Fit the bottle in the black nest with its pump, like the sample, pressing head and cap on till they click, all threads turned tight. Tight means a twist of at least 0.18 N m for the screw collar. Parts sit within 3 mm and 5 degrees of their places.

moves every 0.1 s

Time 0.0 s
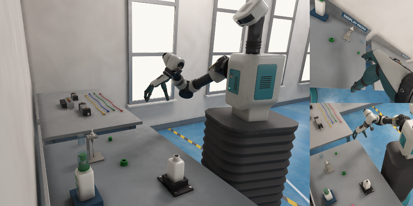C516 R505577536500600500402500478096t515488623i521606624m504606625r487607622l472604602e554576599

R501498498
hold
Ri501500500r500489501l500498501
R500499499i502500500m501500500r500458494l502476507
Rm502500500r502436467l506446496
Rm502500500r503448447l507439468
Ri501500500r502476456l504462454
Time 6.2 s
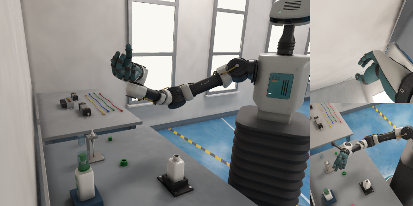C516 R474509417512424437458554427029t515525624i523569626m506569625r490540566l479539560e527569517

R444494531486512475500
R447498532486512475500
R449501534486511476500
R451505536486511476500
R451509538485512475500
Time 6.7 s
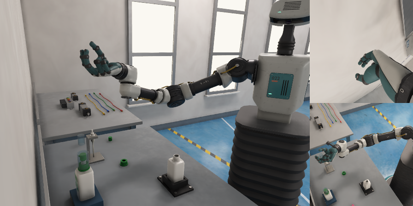C516 R443509434465417457468554422029t515525624i523569626m506569625r490540566l479539560e526567517

R453513540484512475500
R455516542484512475500
R458520541484511475500
R462522542483511476500
R468525541483511477500
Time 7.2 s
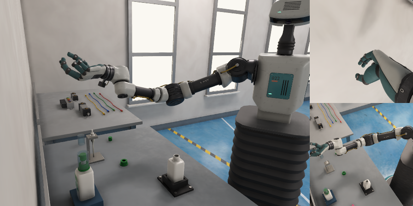C516 R417520455425435488474546415029t515525624i523569626m506569625r490540566l479539560e525565517

R471527542483512476500
R474533543481512475500
R477537542480512474500
R482543542479513472500
R487545540478513471500
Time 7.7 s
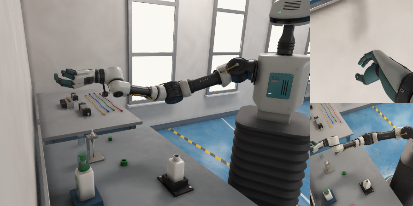C516 R401540476405477520473530408029t515525624i523569626m506569625r490540566l479539560e524562517

R493547536477513471500
R498548531477512471500
R506548525476512470500
R511548520475512469500
R517543514476511470500
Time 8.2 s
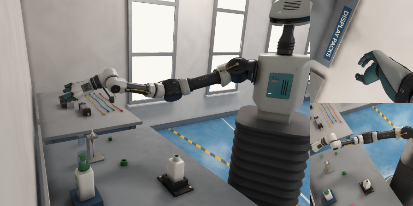C516 R399568492416540537464510407029t515525624i523569626m506569625r490540566l479539560e523559518

R521539507477510471500
R524533501478509473500
R525528496479507474500
R527521493480506476500
R528516490481505477500
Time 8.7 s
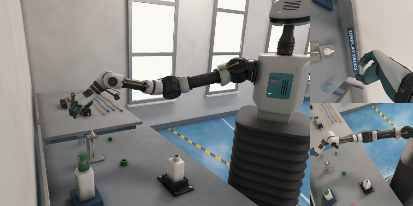C516 R411587492453585523452497412029t515525624i523569626m506569625r490540566l479539560e522556518

R527511489483504479500
R526507488485503480500
R525503487487502483500
R523501488488501485500
R521499490490501487500
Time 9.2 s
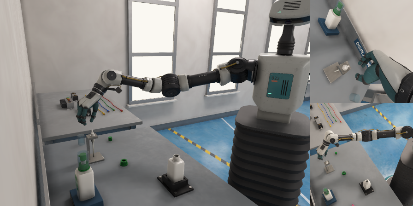C516 R424592486485599502447494416029t515525624i523569626m506569625r490540566l479539560e521553518

R518497491491501489500
R513497494494500493500
hold
hold
hold
hold
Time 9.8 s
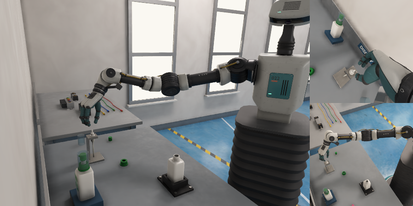C516 R429592483497600494445493416029t515525624i523569626m506569625r490540566l479539560e521552517

R504504499
R504511497
R504520497
R504524498
R504522499
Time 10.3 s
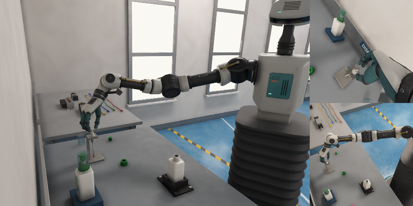C516 R429600482497600494446493416029t515525624i523569626m506569625r490540566l479539560e521554516

R504516500
R504507500
R504501501
hold
R504498500t500506500i500494500m500495500
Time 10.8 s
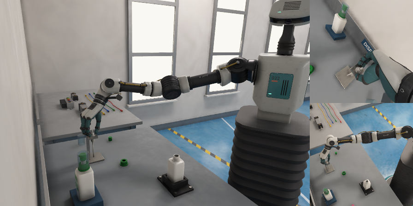C516 R429605482497600494446493416029t515525624i523569626m506569625r490540566l479539560e522555514

hold
Ri500494500m500495500
Rt500499500i500494500m500495500
Rt500498500i500494500m500495500
Ri500494500m500495500
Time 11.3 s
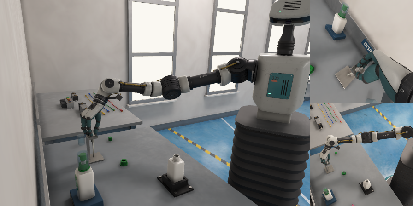C516 R429605482497600494446493416016t515529624i524560626m506561625r490540566l479539560e522555514

Rt500501500i500498500m500499500
Rt500506499i500497499m500498499r500500499l500500499
Rt501512497i499495498m500496498r500500497l501500497
Rt501515496i499493497m500494497
Rr500500497l501501497
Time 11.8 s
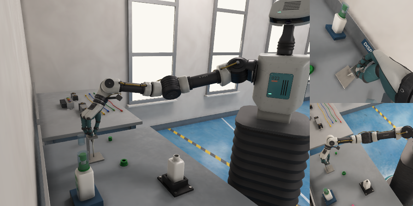C516 R429605482497600494446493416007t515534623i524556625m506557624r490540563l479539557e522555514

Rt501509498r500500497l501500497
Rt501506498i499495498m500497499
Rr500500497l500500498
Rr500501497l500500498
Rt502507498l500500498
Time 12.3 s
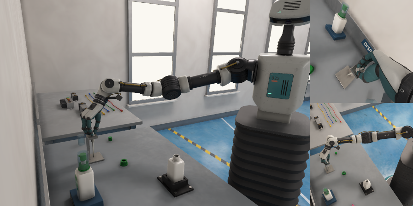C516 R429605482497600494446493416007t515534623i524556625m506557624r490540559l479539554e522555514

hold
Rm500498499r500501498l500501498
hold
R504496500
R504490500r499501499l500501499
R504482500
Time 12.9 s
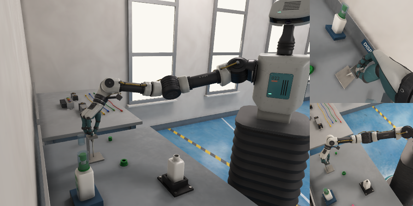C516 R429604482497600494446493416007t515534623i524556625m506557624r490542557l478541551e522555514

R504468501
R505454501
R505444500
R504442500
R504447500
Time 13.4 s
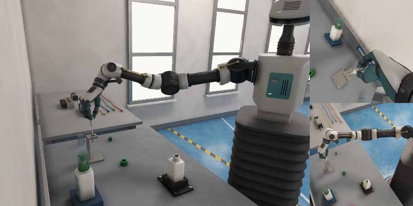C516 R429582482496600494446493416007t515534623i524556625m506557624r490542556l478541551e520549517

R505456499
R509469497500498500500
R514480492500495500500
R525486482500490500500
R535489471500486500500
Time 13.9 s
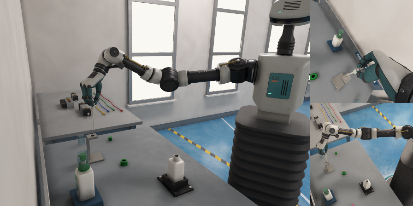C516 R434567478497600494451493413007t515534623i524556625m506557624r490542556l478541551e520546517

R541492462500483500500t503508498m500497499r500501499l500501500
R542494457500482500500t503510498i499494499
R540495456499481500500t503511497i498494498m500496498
R539496455499481499500t502511497i498493498
R539497456499482499500t502512496i498491497m499494498
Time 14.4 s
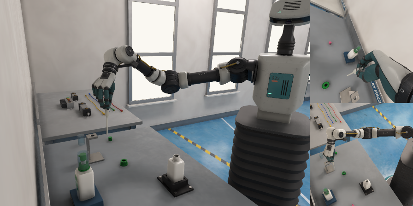C516 R454565458498600493481493402007t516535624i524557625m507556624r490543556l478542551e521550521

R541498456500482500500t502510497i499492497m499495499
R543498461500482500500t501509498i499493498m500496499
R547498464500482500500t501508498m500497499
R550499471499482499500t501509498
R553501477499482499500t502510497
